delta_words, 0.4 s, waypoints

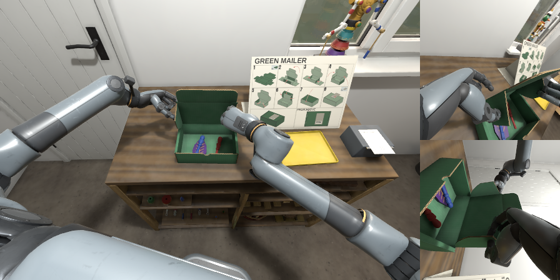R 82 459 461, 11 52 85, -92 -27 28, 0, tips 16 34 107, 24 47 108, 6 45 64, -13 42 57. L -125 466 497, 77 54 -33, -27 -20 -94, 28, tips 17 -16 124, 26 -77 125, 6 -43 75, -13 -41 67. Base. Head 15 52. Camera 1405, 0 79 62, 100 0 0

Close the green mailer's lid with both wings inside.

R right 2 down 21 near 26 tipaway 7 tipright 1t505516492i499486489m500500500r500500500 L right 3 down 13 near 23 tipaway 10 close 1t500499500i500500500m500500500r500500500
